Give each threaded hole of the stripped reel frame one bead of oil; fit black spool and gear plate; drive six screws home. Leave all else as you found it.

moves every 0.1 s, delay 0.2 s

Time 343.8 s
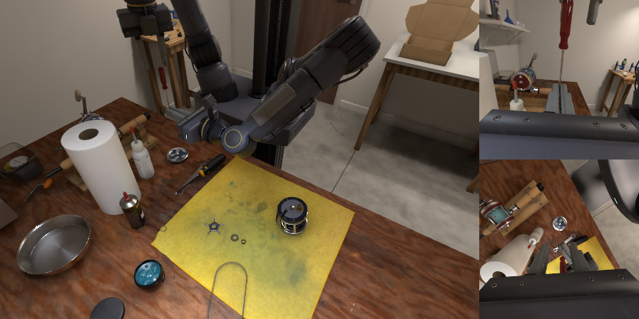C544 R446577413500600500590500543035e447528491 L451603404418500557557500582002e558556392

L499500502
hold
hold
L500500501
hold
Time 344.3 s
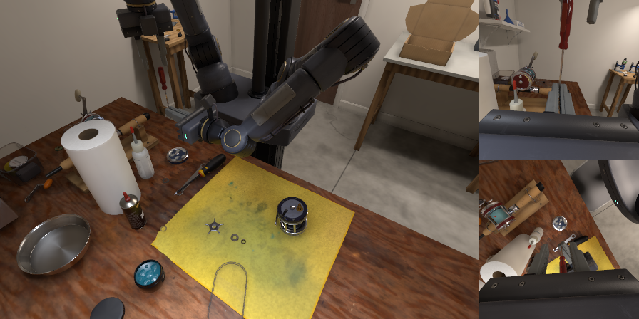C544 R446577413500600500590500543035e447528491 L451604404418500557557500582002e558556392

hold
R505507494
R510514486
R511514484
R509510486
R507507488
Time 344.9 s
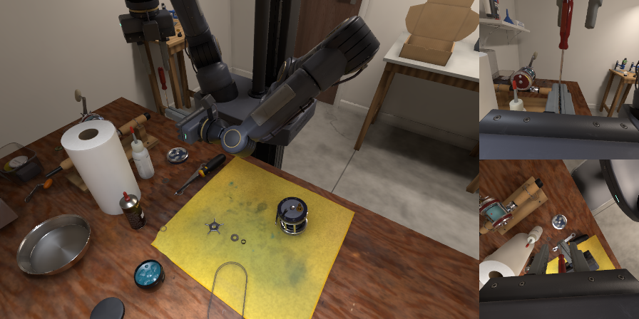C544 R448580410500600500590500543035e448529488 L451604404418500557557500582002e558556392

R506505490
R504503494
hold
hold
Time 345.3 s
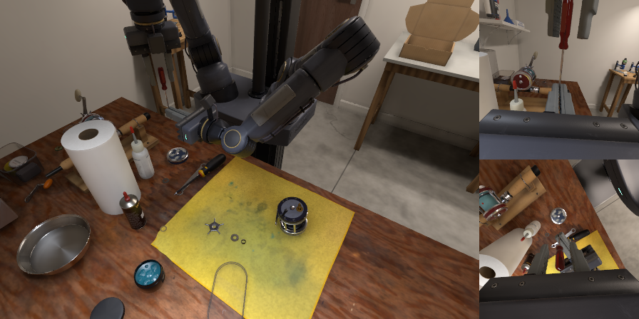C544 R451583404500600500590500543035e450531483 L451604404418500557557500582002e558556392

hold
R500499502500500499464
hold
hold
hold
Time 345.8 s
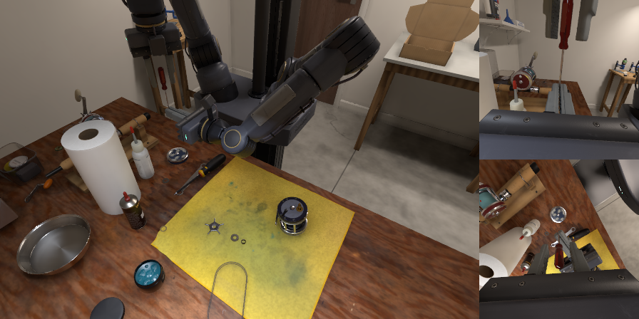C544 R452584404501600500590499543035e450531482 L451604404418500557557500582002e558556392

hold
hold
hold
hold
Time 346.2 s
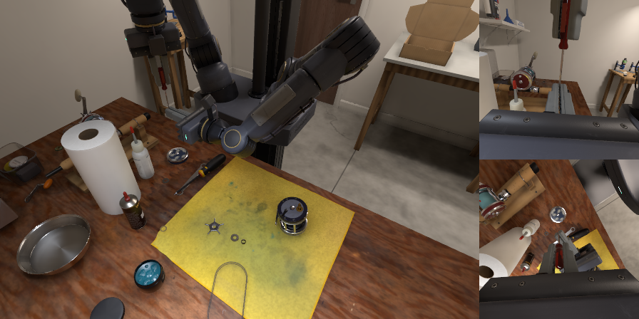C544 R452584404501600500590499543011e450531482 L451604404418500557557500582002e558556392

hold
hold
L500499501500500500522
hold
hold
R500500501500500500500
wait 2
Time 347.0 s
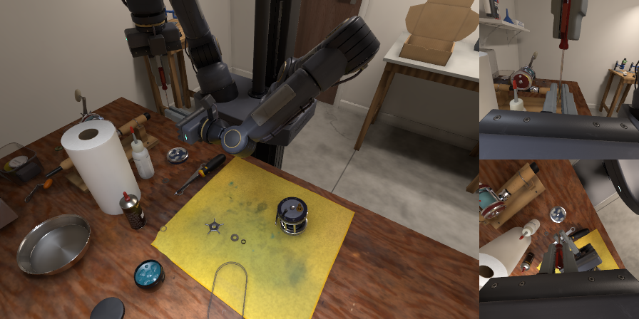C544 R452584404501600500590499543011e450531482 L451604403418500557557500582014e558556392

hold
R500499502
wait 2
L514500492
L526499484
L520499488
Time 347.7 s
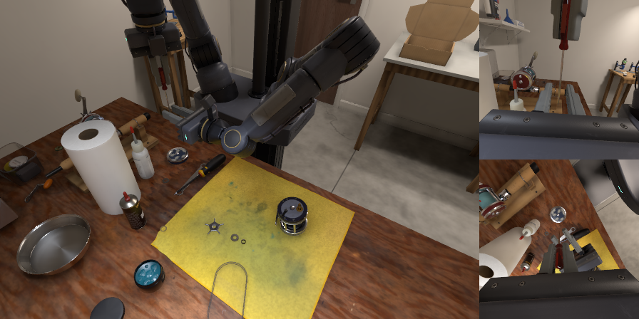C544 R452584404501600500590499543011e450531482 L451604403418500557557500582024e558556392

L506499497
hold
hold
hold
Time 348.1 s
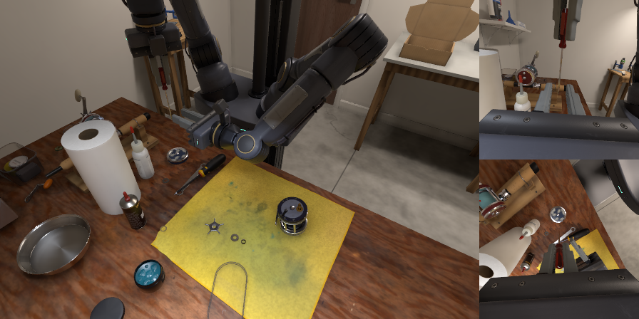C544 R452584403501600500590499543011e450531482 L458604399418500557557500582024e561555393

hold
L518503490499498497508
L536507478498496494515
L545508473497496493500
L544508473497496493522
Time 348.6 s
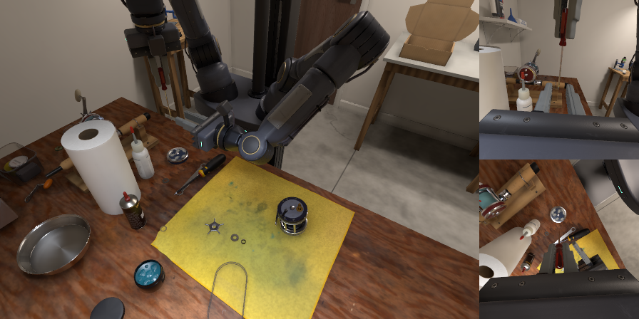C544 R451584403501600500590499543011e450531482 L463605395417503555555499583024e563554394

L543508473498496493500
R501499502499498500500 L542507474498496494507
R507499503499487500500 L542507474498495494500
R514499505499475501500 L543508473498495493507
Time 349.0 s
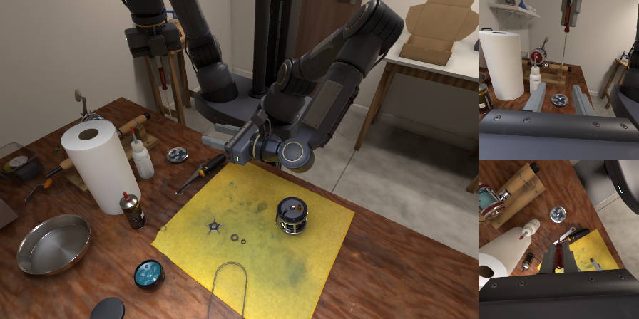C544 R452584403501600500590499543011e450531482 L482609383414514550550497587052e570550400

R517499506499470501500 L543508473498496493500
R518498506499469501500 L542508474497496493507
R517499507499469501500 L542508474497495493500
R518499507499469501500 L543507473498495493508
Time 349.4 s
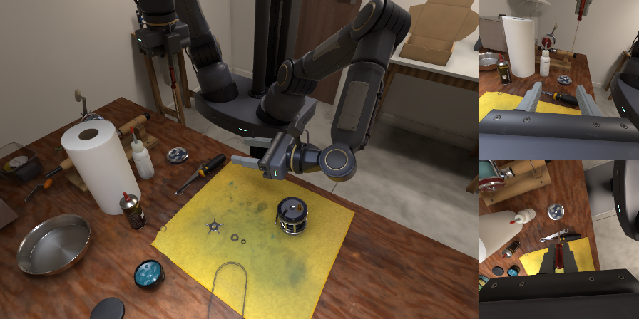C544 R458584405500600498569501572011e450530484 L501612371413524543543495590066e575550403

R517499506499470502500 L543507473498495494500e511509497
R517499506499470502500 L543508473498495494507
R517499506500469502500 L543508474498495494500
R518499506500469502500 L542507474497495493507
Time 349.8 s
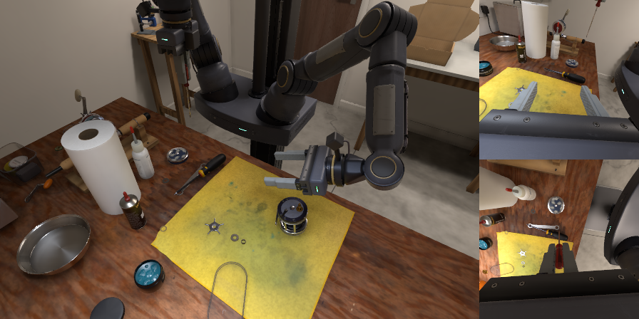C544 R466584407498600497529504596011e449529485 L520616358413534535535494593081e579552403

R518499506500470502500 L542508473497494493500
R518498506500469502500 L542509473498494494504
R518499507500469502500 L534517478498495495500
R517499506500469502500 L522525485498497495500
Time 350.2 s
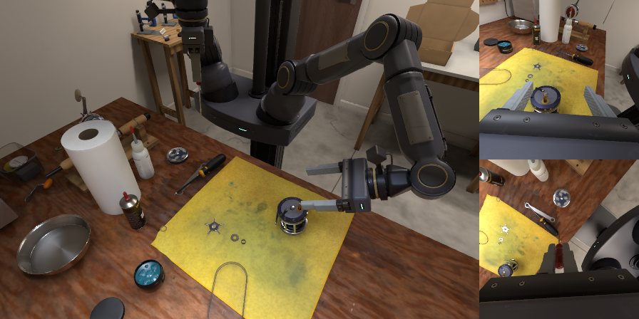C544 R473583409497600496483504599011e450529486 L539620346414543527527494596093e582556400

R516498506500470502500 L507529493499498497500
R517499506500469502500 L496530500
R518499506500469502500 L490530503
R517499506500471502500 L490528504
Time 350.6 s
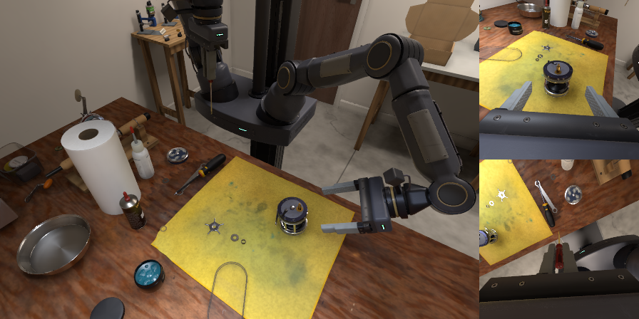C544 R481583411496600494441502581011e450529485 L547631340415548522523494597093e585564396

R510499505500482502500 L494518503
R503500503 L498505502
hold
hold
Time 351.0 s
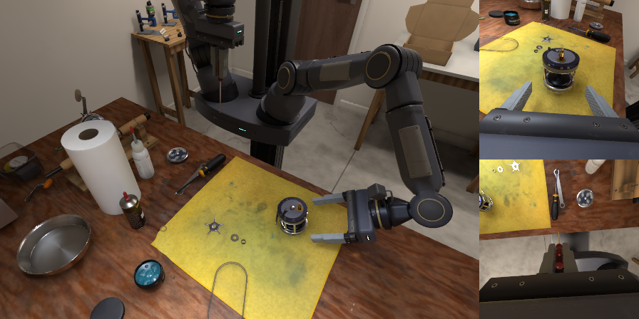C544 R487583412495600493418500557011e450530485 L544640341415548522523494597093e585569393

hold
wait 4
L491504504
L483510506
L480512507
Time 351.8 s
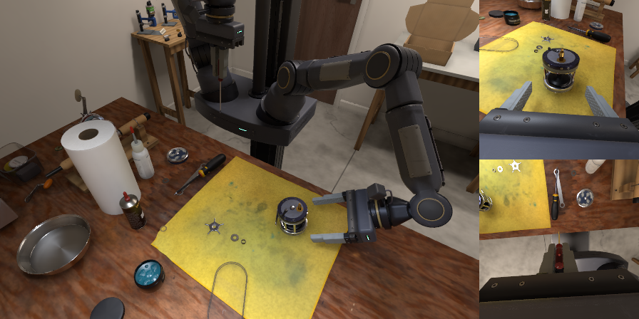C544 R487583412495600493418500557011e450530485 L544640341415548522522494597093e585568393

L482511506
L482509506
L483508506
L489505504
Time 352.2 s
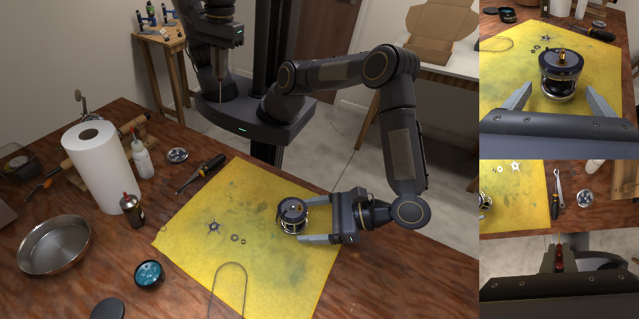C544 R487583412495600493418500557011e450530485 L536645343415548522523494597093e583569392

hold
hold
hold
L500498502500500500460
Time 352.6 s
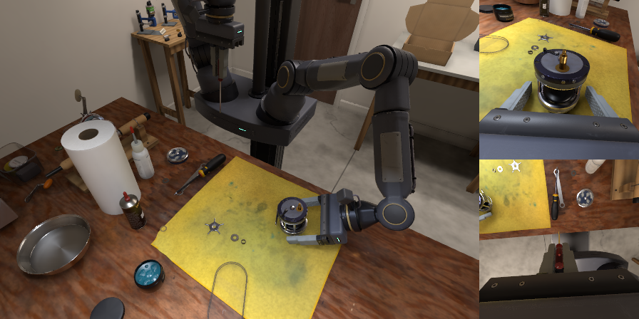C544 R487583412495600493418500557011e450530485 L531648344415548522523494597093e582569391

L500498502500500500460
L500499501500500500460
hold
hold
L499499502500500500460
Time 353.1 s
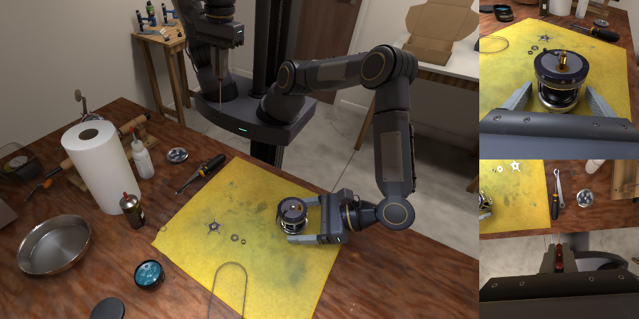C544 R487583412495600493418500557011e450530485 L531648344415548522523494597084e582569391

L499499502500500500490
L500499501500500500490
L500499501500500500490
hold
hold
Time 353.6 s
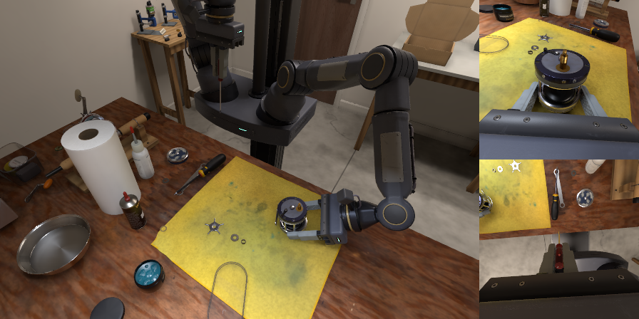C544 R487583412495600493418500557011e450530485 L531648344415548523523494597069e582569391

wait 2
L496491505499500501500
L491483510499500502500
L483480518499501503500
L477482524499501505500
R500499502 L475484526499501506500
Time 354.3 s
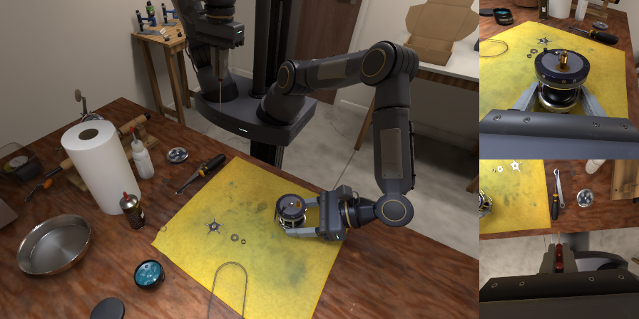C544 R487583412495600493418500557011e450530485 L530645346415547522522495597069e581566393

L475485527500502505500e502488510
L474487528500502505500
L475489528500501504500
L474491527499501503500
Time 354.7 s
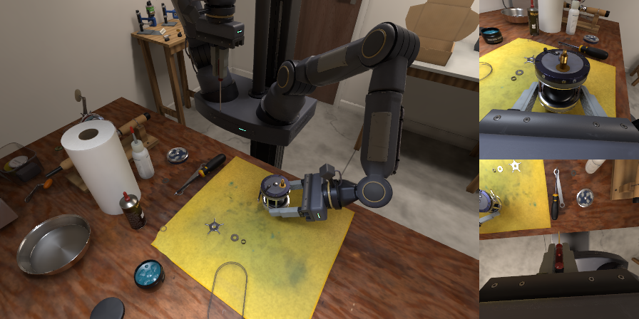C544 R487583412495600493418500557011e450530485 L519639356412542523525497597069e581559398

L473494528
L474497528500500502500
L474497528500500502500
L473497529
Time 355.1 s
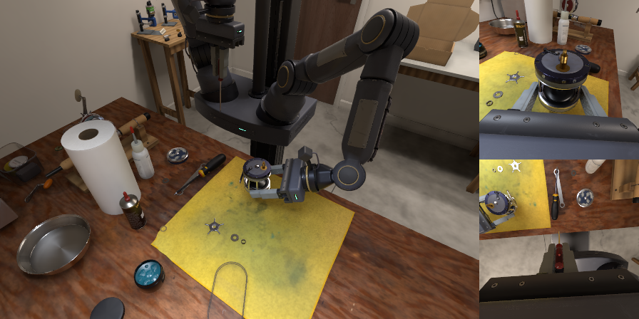C544 R487583412495600493418500557011e450530485 L508636368411538524526499597069e580554401

L474497528500501501500
L474497528500501502500
L473498528
L474498528
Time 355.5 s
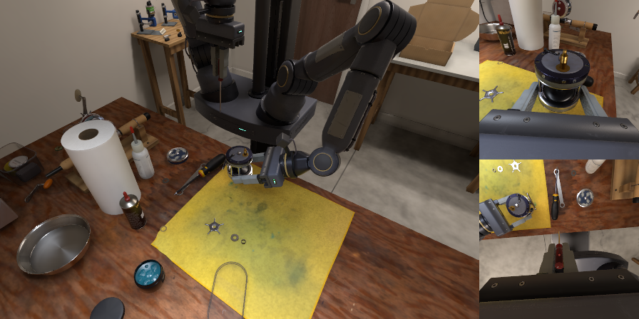C544 R487583412495600493418500557011e450530485 L496635379410536524526500597069e578551403

L474497528500500501500
L474497528
L475498527500501502500
L479498523
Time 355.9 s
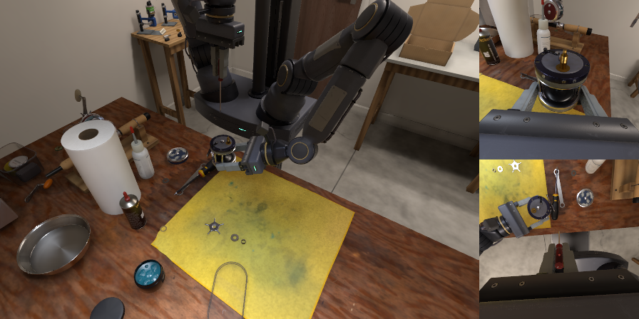C544 R487583412495600493418500557011e451530485 L485635391410535525526500596069e576550402

L483498519
L491499512
L497499505
hold
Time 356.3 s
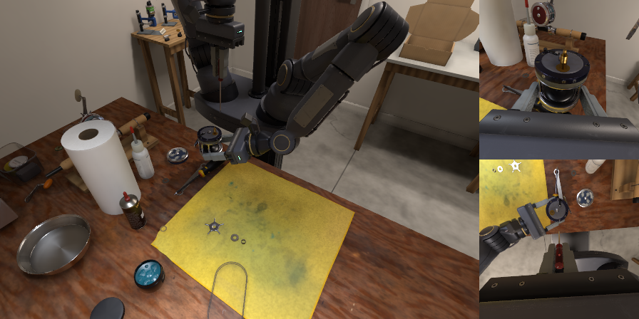C544 R487583412495600493418500557011e451530484 L475634400409533525527501596069e573552400

hold
R490503495503520497500
R482507489506541494500
R481509489505550495500e505503490
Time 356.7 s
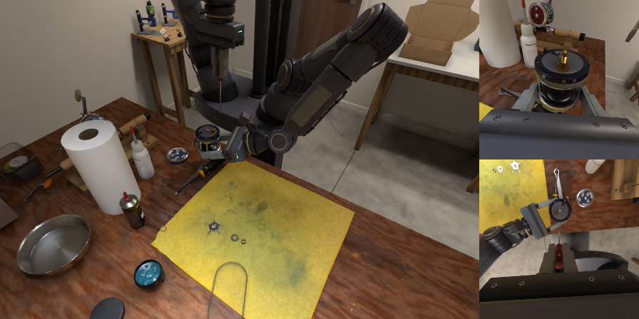C544 R486583412495600493420500560011e451530484 L475634401409533525527501596069e573552399

R486508495501550498500
R493507500499550500500
R497507502499550501500
R499507502500550501500
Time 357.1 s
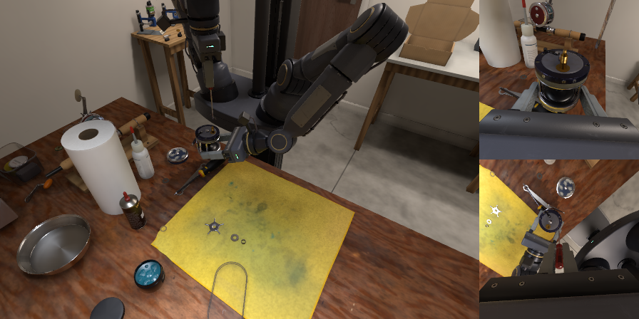C544 R479587408500600500480500598011e452531481 L475635401409533525527501596069e573552399

R500507503500547500500
R500505503500529500500
R500501502500512500500
hold
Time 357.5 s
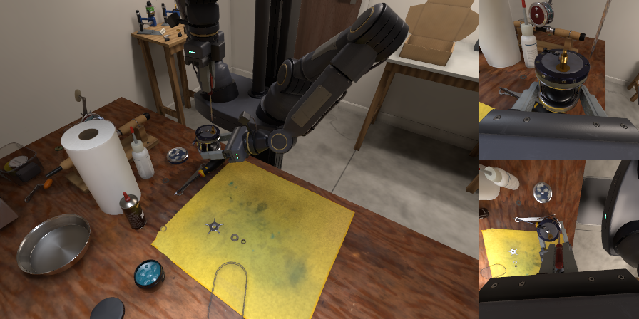C544 R479590408499600501547500588011e455529483 L475635401409533525527501596069e573552399

hold
R500500501
R501501500
hold
R500500501
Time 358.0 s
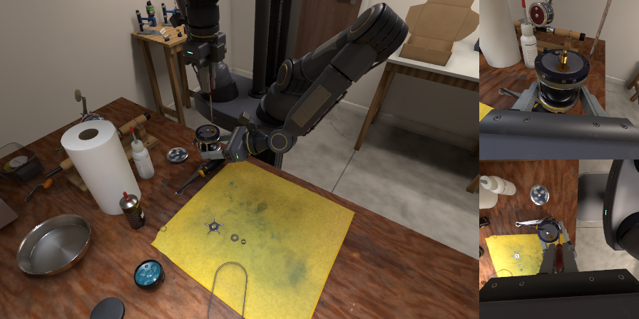C544 R479591408499600501551500586011e456529483 L475635401409533525527501596069e573552399

hold
hold
R500502502
R500505502
R500506502
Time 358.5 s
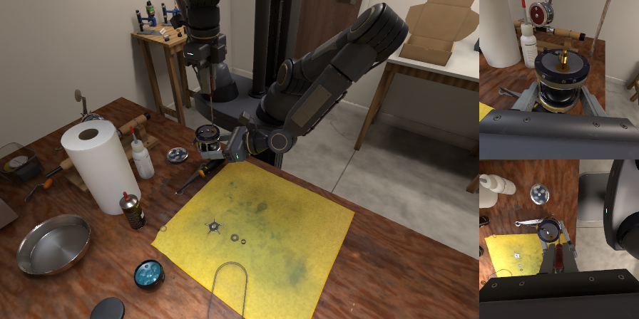C544 R480591408499600501551500586011e456530482 L475635401409533525527501596069e573552399

R500505502499504500500
R500503502499524500500
R500501502499546500500
R501501502500557500500 L500498502500500500500
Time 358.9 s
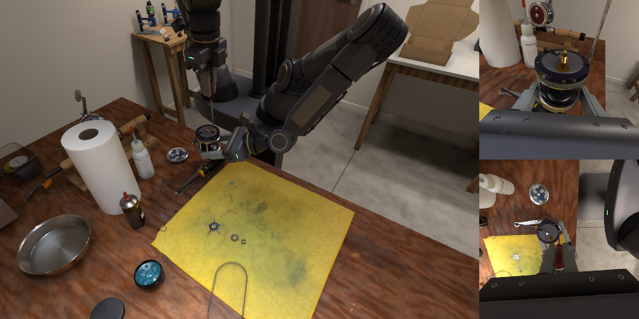C544 R480593408499600500553500585011e456529482 L475635401409534525527501596069e573552399

R501501502500559500500
R501501502499560500500
R501500501499560500500
R500500501499560501500e518499503
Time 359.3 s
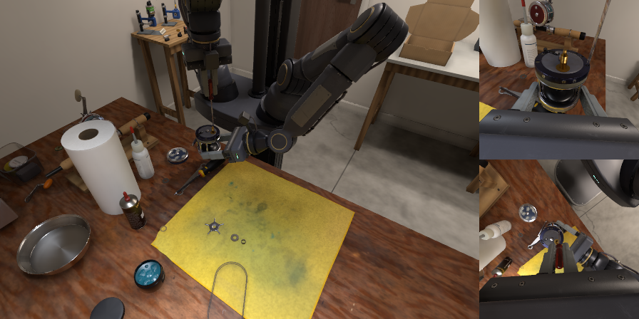C544 R480594408500600501597500525011e460529483 L475635401409534525527501596069e573552399

R500501501499559501500
R501501501499560500500
R501501501499560500500
R500501500500559500500
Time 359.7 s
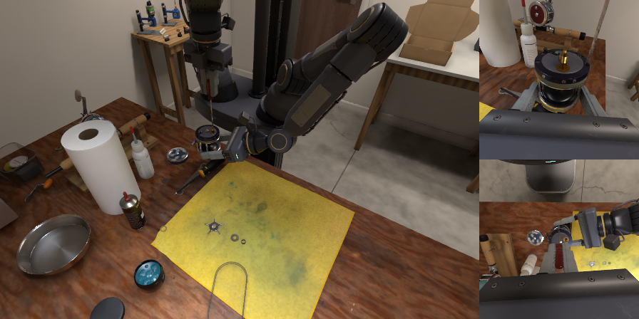C544 R481594408499600500581501442011e467528485 L475635401409534525527501596069e573552399

R500500500500559500500
R500501500499560500500
R500501501499559500500
R499501501500559500500e520504499
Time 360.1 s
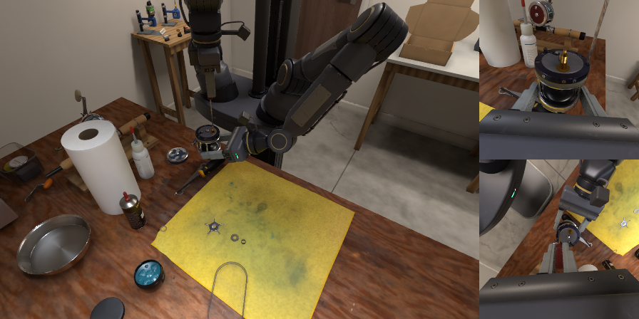C544 R481594407500600501506501400011e473528485 L475635401409534525527501596069e573552399

R499501501500559500500
R500500501500559501500
R499500501500555500500
R499497501499535500500
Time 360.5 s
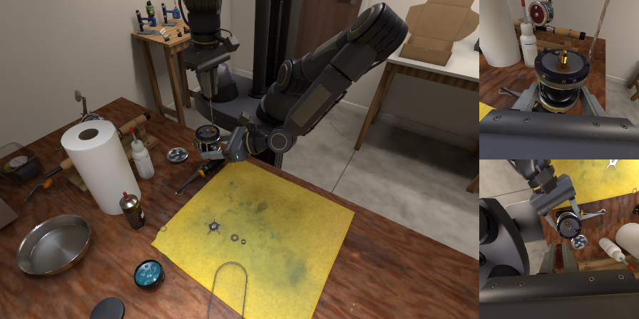C544 R480594407500600500427500432011e481530485 L475635401409534525527501596069e573552400

R500495502499508500500
R501495502500477500500
R501497502501453500500
R500499502501441500500
